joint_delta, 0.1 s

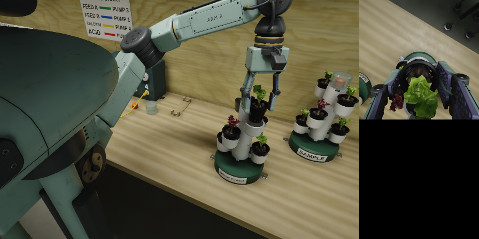R joints 0 117 70 85 -124 -106 -117, 514 -382 300, -13 -5 -99, -35 94 0, 55. Torso joints 598. Base. Camera -35 -355 606, 77 28 -57, 33 -94 -1

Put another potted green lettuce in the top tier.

R493484507523511515495497 B500500500
